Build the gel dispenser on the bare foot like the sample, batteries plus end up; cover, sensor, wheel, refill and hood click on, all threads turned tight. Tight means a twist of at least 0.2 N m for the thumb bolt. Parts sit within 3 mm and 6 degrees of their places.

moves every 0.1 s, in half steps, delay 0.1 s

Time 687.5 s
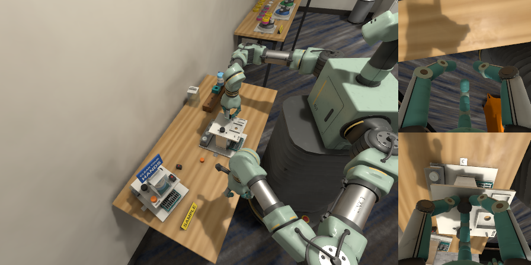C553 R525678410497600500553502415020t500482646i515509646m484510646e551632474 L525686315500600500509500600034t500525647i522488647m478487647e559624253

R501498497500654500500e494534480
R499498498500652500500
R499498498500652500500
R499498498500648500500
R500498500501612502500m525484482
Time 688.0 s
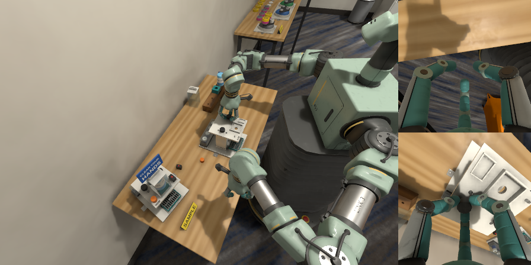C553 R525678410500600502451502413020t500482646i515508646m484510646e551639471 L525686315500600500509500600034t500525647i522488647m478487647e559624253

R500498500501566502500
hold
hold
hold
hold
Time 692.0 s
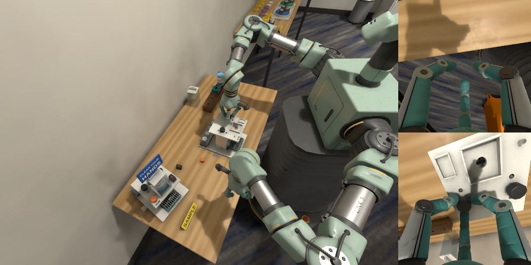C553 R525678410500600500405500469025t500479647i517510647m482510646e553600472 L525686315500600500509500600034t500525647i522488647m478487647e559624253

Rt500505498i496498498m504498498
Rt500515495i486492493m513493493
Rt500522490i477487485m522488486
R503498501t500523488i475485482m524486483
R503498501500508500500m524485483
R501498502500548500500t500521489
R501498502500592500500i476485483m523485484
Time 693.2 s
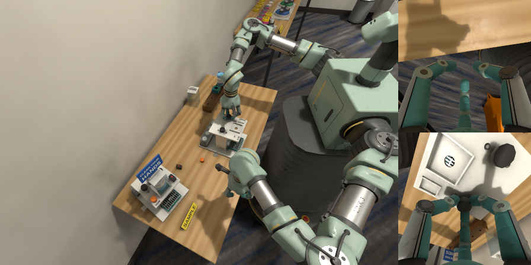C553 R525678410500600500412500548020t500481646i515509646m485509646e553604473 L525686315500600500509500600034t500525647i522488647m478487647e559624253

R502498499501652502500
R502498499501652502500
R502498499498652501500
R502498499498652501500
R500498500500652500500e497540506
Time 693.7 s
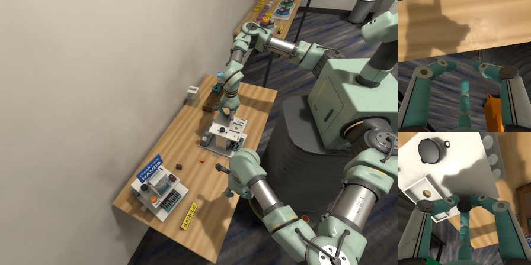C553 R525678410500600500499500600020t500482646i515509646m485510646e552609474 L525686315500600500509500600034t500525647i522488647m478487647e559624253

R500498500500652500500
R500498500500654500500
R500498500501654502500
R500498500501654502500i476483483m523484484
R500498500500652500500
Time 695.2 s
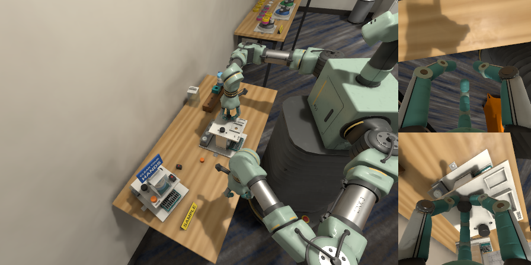C553 R525678410500600500495500400020t500482646i516509646m485510646e551631474 L525686315500600500509500600034t500525647i522488647m478487647e559624253

R501498502500644500500
R501498502500604500500
R503498501501560502500
hold
hold
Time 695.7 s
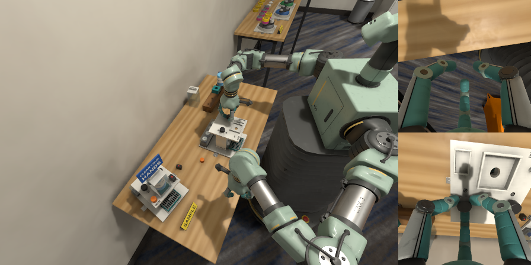C553 R525678410500600500421500438020t500481646i516509646m485509646e551638472 L525686315500600500509500600034t500525647i522488647m478487647e559624253

hold
hold
R503498501500494500500t500511495i487491492m512491493
R501498502500482500500t500499500i499500500m501500500
R501498502500442500500t500499500i501501500m499501500
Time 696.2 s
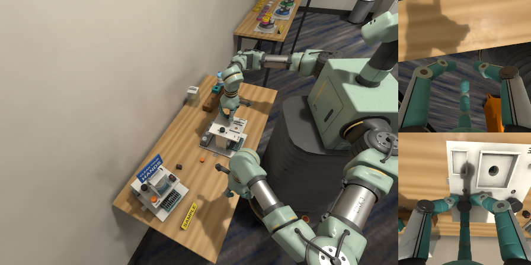C553 R525678410500600500420500440021t500481646i516509646m485509646e551638472 L525686315500600500509500600034t500525647i522488647m478487647e559624253

R501498502500400500500t500498500i502501500m498502500
R503498501500368500500t500497500i503501500m497502500
R503498501500354500500i503501500
R503498501500350500500t500498500m498501500e501464511
R503498501499348498500i502501500
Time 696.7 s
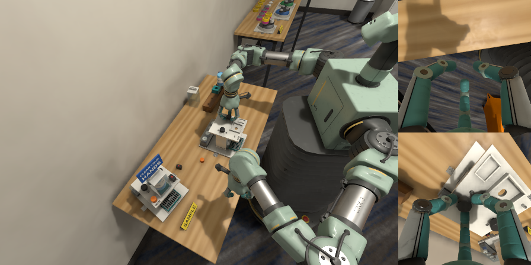C553 R525678410500600501482500402029t500477647i519511646m481511646e551633473 L525686315500600500509500600034t500525647i522488647m478487647e559624253

R504498503499348498500t500499500i502501500m498501500
R501496502500348500500
R501496502500348500500t500499500
R503498501500348500500
R503498501500348500500m499500500
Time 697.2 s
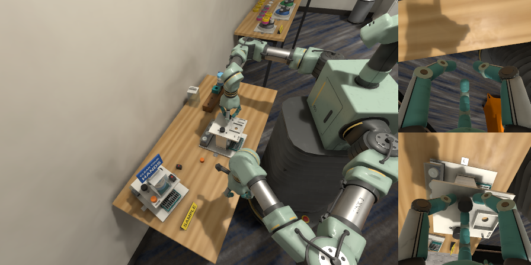C553 R525678410500600500578500437033t500475647i521512647m479513646e551624474 L525686315500600500509500600034t500525647i522488647m478487647e559624253

R504498503500348500500
R504498503500348500500
R503496501500348500500
R503496501500348500500
R503498501500346500500
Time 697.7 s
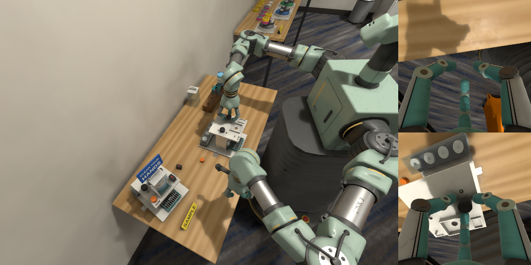C553 R525678410500600500593500538034t500475647i521512647m479513646e552616475 L525686315500600500509500600034t500525647i522488647m478487647e559624253

R501498502500346500500
R503498501500348500500
R503498501500348500500
R503496501500348500500
R503498501499348498500
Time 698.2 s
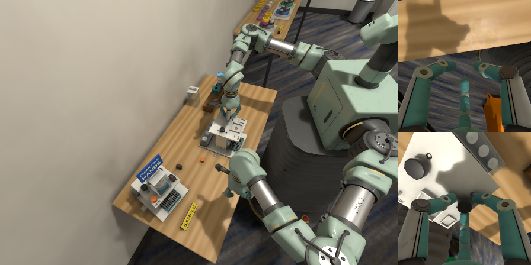C553 R525678410500600500512500599034t500475647i521512647m479513646e552610474 L525686315500600500509500600034t500525647i522488647m478487647e559624253

R501496502499348498500
R501498502500346500500
R501496502500346500500
R503498501500346500500
R503498501500348500500
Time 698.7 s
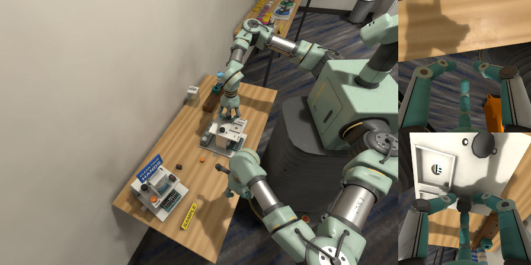C553 R525678410500600500418500558034t500475647i521512647m479513646e553604473 L525686315500600500509500600034t500525647i522488647m478487647e559624253

R503498501500348500500
R504498503500356500500t500504500i497498500m503498500
R503498501500394500500t500505500i496498500
R503498501t500505500i496498500m503498500
R503498501500476500500t500505500i496498500m504498500
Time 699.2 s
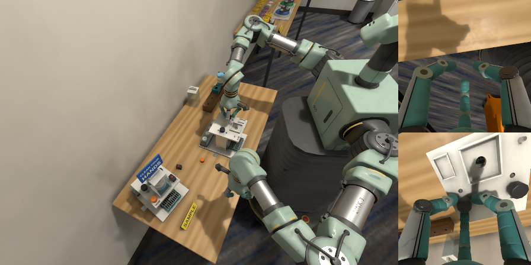C553 R525678410500600500405500468028t500479647i519511647m481511646e553600471 L525686315500600500509500600034t500525647i522488647m478487647e559624253

R501496502t500501500i496497500
Ri496497500m504498500
R501498502t500506498i495497498m504497498
Rt500515493i485492491m514492492
Rt500518491i481489488m518490489
Rt500517492
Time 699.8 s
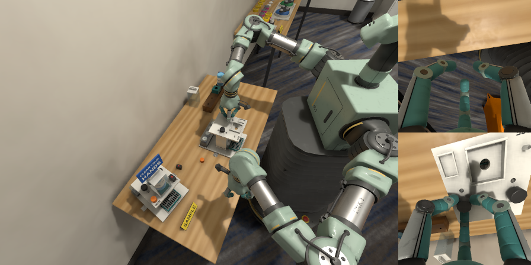C553 R525678410500600500407500462022t500480647i516509647m483509646e553600471 L525686315500600500509500600034t500525647i522488647m478487647e559624253

R501496502500508500500m517489490
R501496502500548500500
R501496502500594500500t500517492i481489488m518489489
R501496502498630501500m518488489
R501496502499646503500t500518491i480488487
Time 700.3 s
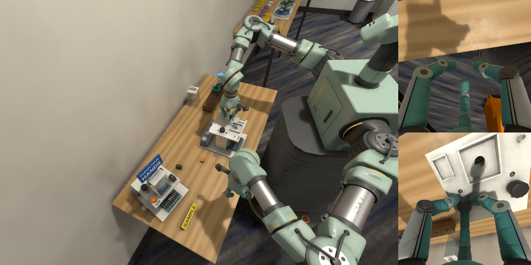C553 R525679410500600500401500483021t500481647i515509646m484510646e553601471 L525686315500600500509500600034t500525647i522488647m478487647e559624253

R503496501500652500500t500520489i478487485m521487486
R503496501500654500500t500522488i475486483m523485484
R503496501500654500500e493530504
R503496501501654502500i476485483
R503496501501654502500
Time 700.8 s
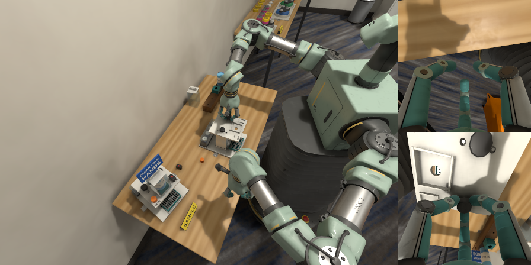C553 R525679410500600500436500576020t500482646i515509646m484509646e553605473 L525686315500600500509500600034t500525647i522488647m478487647e559624253

R503496501500654500500
R503496501498654501500
R503496501498654501500
R502496499500654500500
R502496499500654500500
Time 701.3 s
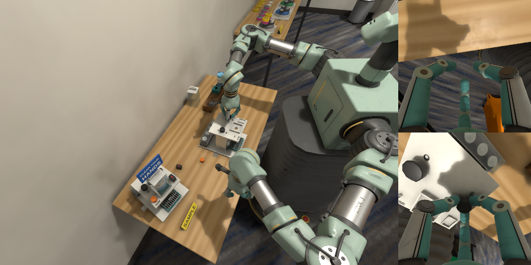C553 R525679410500600500537500593020t500482646i515509646m484510646e552611474 L525686315500600500509500600034t500525647i522488647m478487647e559624253

R502496499500654500500
R502496499500654500500
R502496499500654500500
R500496500500654500500e495542496
R500496500500654500500
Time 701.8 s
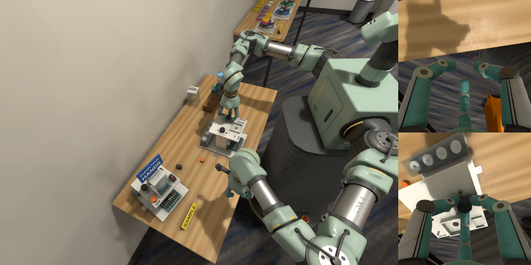C553 R525679410500600500599500512020t500482646i515509646m484510646e552617475 L525686315500600500509500600034t500525647i522488647m478487647e559624253

R500496500500654500500
R500496500500654500500
R500496500500654500500
R500496500501656502500
R500496500501656502500
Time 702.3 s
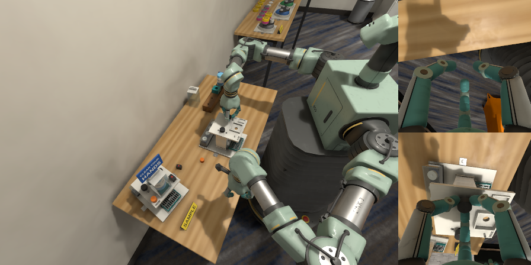C553 R525679410500600500558500418020t500482646i515509646m485510646e551626475 L525686315500600500509500600034t500525647i522488647m478487647e559624253

R500496500500654500500
R500496500500654500500e499548489
R500496500500654500500
R500496500500646500500t500521489m522483484
R501496502500606500500
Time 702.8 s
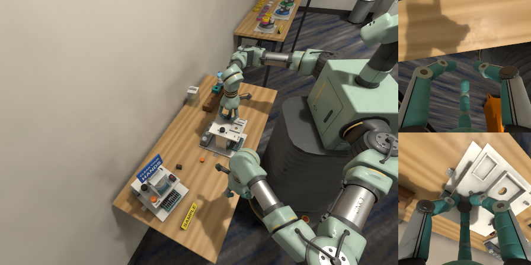C553 R525679410500600500455500411020t500482646i515509646m485510645e551635473 L525686315500600500509500600034t500525647i522488647m478487647e559624253

R501496502501560502500
hold
hold
hold
hold
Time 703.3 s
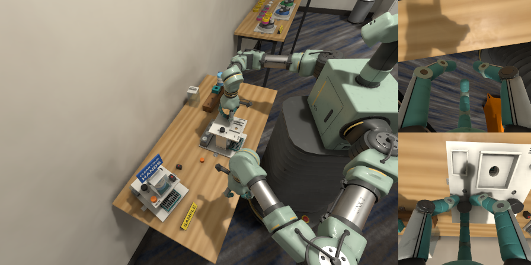C553 R525679410500600500419500441020t500482646i515509646m484509645e551638472 L525686315500600500509500600034t500525647i522488647m478487647e559624253

R501496502498494501500t500511495i487492492m512491493
R501496502498480501500t500499500i499500500m501500500
R501496502500440500500t500499500i501501500m499501500
R501498502500400500500t500498500i502501500m498502500
R501498502500368500500t500497500i503501500m497502500
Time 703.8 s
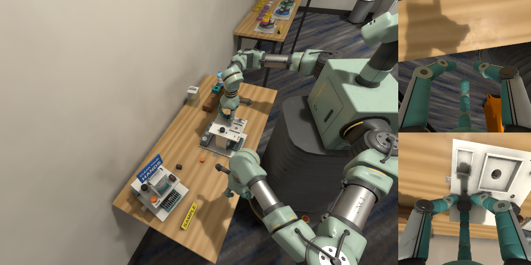C553 R525679410500600500431500428024t500479647i517510647m483510646e551638472 L525686315500600500509500600034t500525647i522488647m478487647e559624253

R503498501500354500500i503501500m497502500
R503498501500350500500m498501500
R504498500500348500500i502501500
R503498501500348500500t500499500m499500501
R504498503500348500500
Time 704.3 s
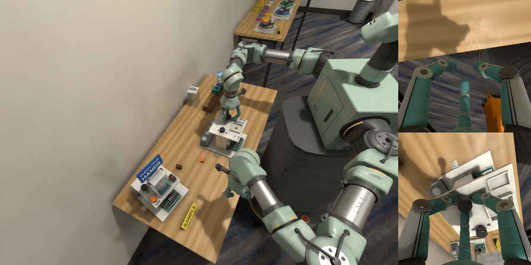C553 R525679410500600500525500403031t500476647i520512647m480512646e551629474 L525686315500600500509500600034t500525647i522488647m478487647e559624253

R504498503500348500500m498501501
R503496501500348500500t500499500i501500500
R503496501500348500500
R503496501500348500500e501468497
R503498501500348500500
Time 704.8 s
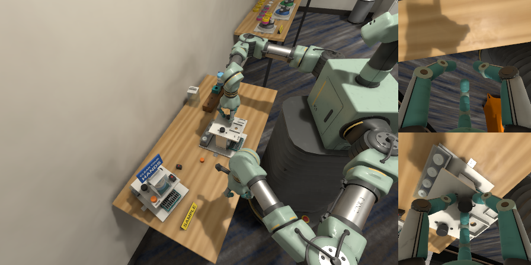C553 R525679410500600500597500475034t500475647i521512647m478512647e551620475 L525686315500600500509500600034t500525647i522488647m478487647e559624253

R503498501500348500500
R501496502500348500500
R501498502500346500500
R503498501500346500500
R503498501500348500500
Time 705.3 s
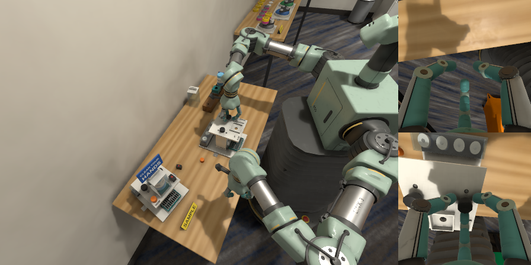C553 R525679410500600500568500573034t500475647i522512647m478512647e552614474 L525686315500600500509500600034t500525647i522488647m478487647e559624253

R503498501500348500500
R503496501500348500500
R503498501500346500500
R503496501500348500500
R502498504500348500500
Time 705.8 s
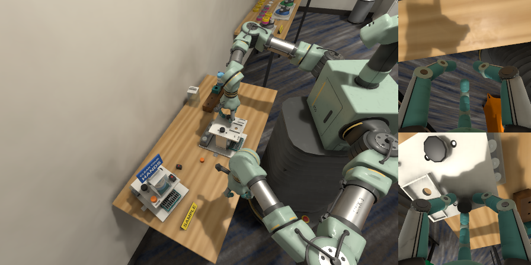C553 R525679410500600500469500595034t500475647i522512647m478512647e552607473 L525686315500600500509500600034t500525647i522488647m478487647e559624253

R501498502500348500500
R503498501500346500500
R503498501500346500500
R503498501500348500500
R504498503500356500500t500505500i496498500m504498500
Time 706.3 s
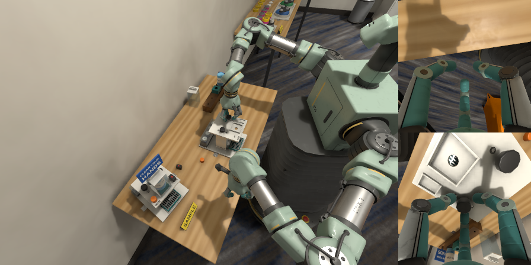C553 R525679410500600500402500518034t500475647i522512647m478512647e553603472 L525686315500600500509500600034t500525647i522488647m478487647e559624253

R501496502500394500500t500506500i495498500m505497500
Rt500506500i495498500
Rt500506500i495497500m505497500
Rt500501500i495497500m505497500
R501498502t500503499i499499499m502499499
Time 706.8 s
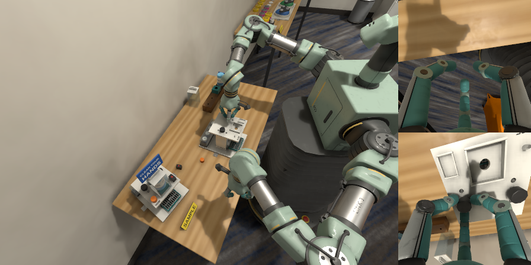C553 R525679410500600500407500463024t500480648i517510647m483510648e553600471 L525686315500600500509500600034t500525647i522488647m478487647e559624253

Rt500511495i490494494m511494494
Rt500519490i480489487m521489487
R503498501500508500500t500525487i474485482m527485481
R503498501500548500500m526485482
R503496501500594500500t500523488
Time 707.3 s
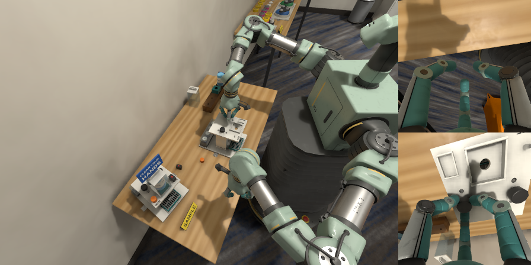C553 R525679410500600500406500465020t500481647i515509646m485510646e553600471 L525686315500600500509500600034t500525647i522488647m478487647e559624253

R501496502500630500500t500522488m525484483
R501496502500646500500
R501496502500652500500
R503496501501652502500
R503496501501654502500
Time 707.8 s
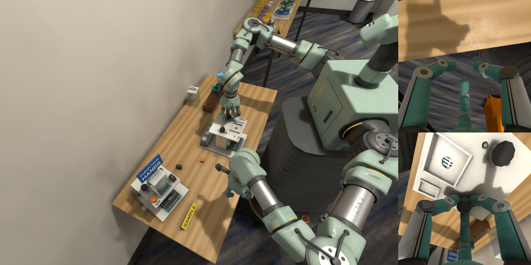C553 R525679410500600500415500552020t500482647i515509646m485509646e553603472 L525686315500600500509500600034t500525647i522488647m478487647e559624253

R502496499501654502500
R502496499498654501500e494532505
R502496499498654501500
R501496502498654501500
R502496499500654500500
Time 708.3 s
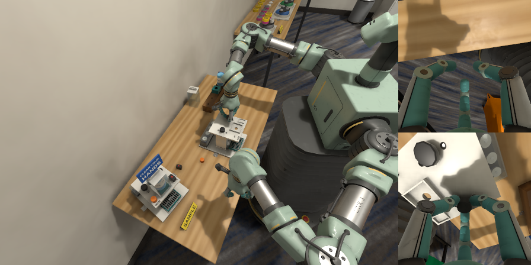C553 R525679410500600500505500600020t500482647i515510646m485510646e552608474 L525686315500600500509500600034t500525647i522488647m478487647e559624253

R502496499500654500500
R500496500500654500500i475484483m525483482
R500496500500654500500
R500496500501654502500
R500496500501654502500
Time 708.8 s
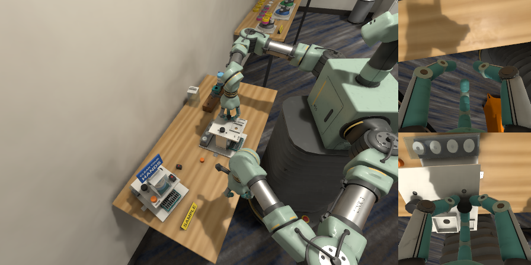C553 R525679410500600500590500543020t500482646i515510646m485510646e552614475 L525686315500600500509500600034t500525647i522488647m478487647e559624253

R500496500501654502500e496546500
R500496500500654500500 Le497504504
R500496500500656500500e497542499
R500498500500656500500
R500496500500654500500
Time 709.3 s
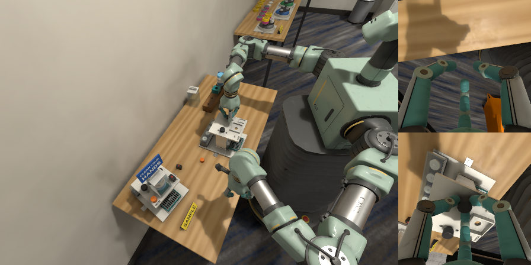C553 R525679410500600500580500440020t500482646i515510646m485510646e551623475 L525686315500600500509500600034t500525647i522488647m478487647e559624253

R500496500501654502500
R501496502501654502500
R501496502501654502500m524482483
R501496502500654500500
R501498502498654501500
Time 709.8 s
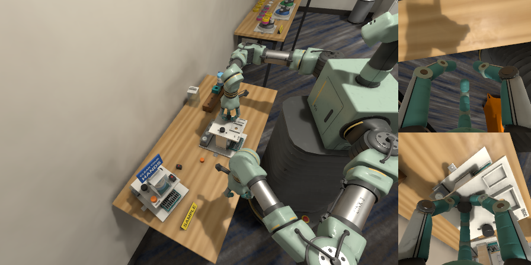C553 R525679410500600500486500401020t500482647i515509646m485510646e551630474 L525686315500600500509500600034t500525647i522488647m478487647e559624253

R501498502500646500500
R501496502500606500500
R501496502500560500500
hold
R503496501
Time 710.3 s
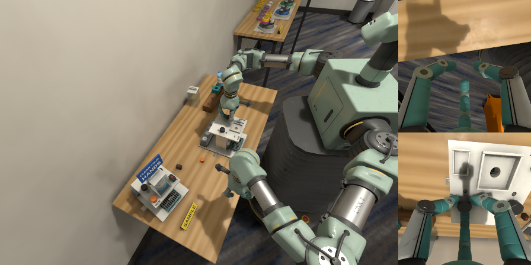C553 R525679410500600500420500440020t500482647i515509646m485509646e551637473 L525686315500600500509500600034t500525647i522488647m478487647e559624253

hold
hold
hold
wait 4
R501494502501494502500t500512495i486492493m513490493
R501494502500482500500t500499500i499500500m501500500
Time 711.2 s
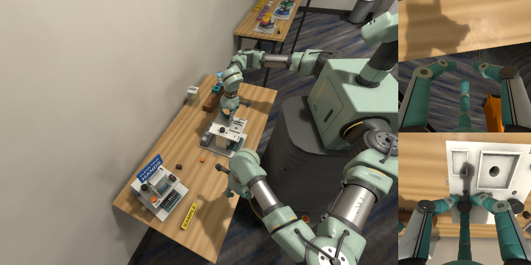C553 R525679410500600500420500441020t500482647i515509646m485509646e551638473 L525686315500600500509500600034t500525647i522488647m478487647e559624253

R501496502500444500500t500498500i501501500m499501500e499492498
R501496502500404500500t500498500i502501500m498502500
R503498501500374500500t500498499i503501499m497502499
R503498501500360500500t500496499i504501499m496503499
R503498501500356500500i505501500m496502500
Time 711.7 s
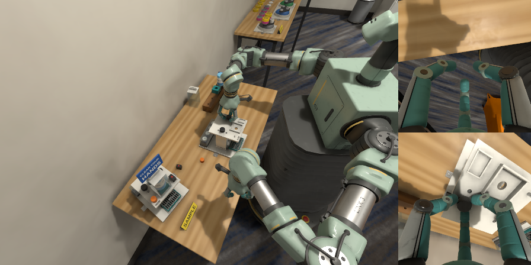C553 R525679410500600500461500408027t500478647i518511646m482511646e551635473 L525686315500600500509500600034t500525647i522488647m478487647e559624253

R503498501500354500500t500498500i503501500
R503498501500354500500
R503498501500352500500
R503496501500352500500
R504498503500354500500
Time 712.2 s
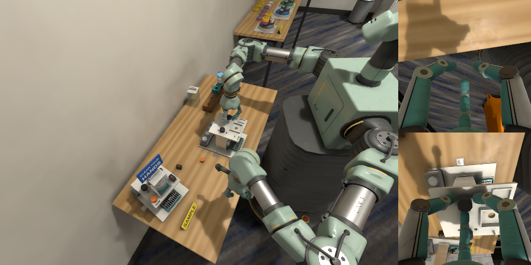C553 R525679410500600500558500419034t500475647i522512646m479513647e551626474 L525686315500600500509500600034t500525647i522488647m478487647e559624253

R503498501500354500500
R501498502500354500500
R501496502500352500500
R503496501500352500500
R503496501500354500500
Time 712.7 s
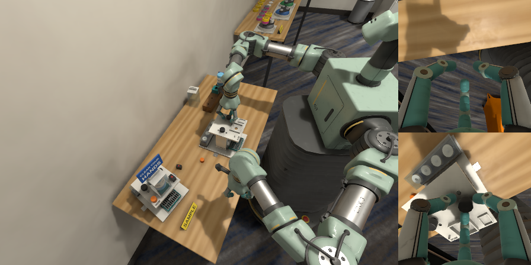C553 R525679410500600501600500508034t500475647i522512646m479513647e551618474 L525686315500600500509500600034t500525647i522488647m478487647e559624253

R503498501500354500500
R504498503500354500500
R503498501500352500500
R503498501500352500500
R503498501500360500500t500504500i497499500m503498500
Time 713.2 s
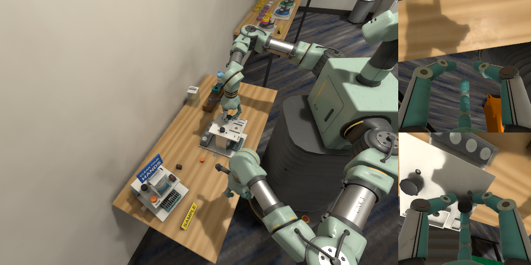C553 R525679410500600500544500590034t500475647i522512646m479513647e552611474 L525686315500600500509500600034t500525647i522488647m478487647e559624253

R501496502500398500500t500505500i497498500m504497500
Rt500505500i497498500m504497500
Rt500505500i497498500m504497500
Rt500505500i497498501m501500500
Rt500501500i496498501
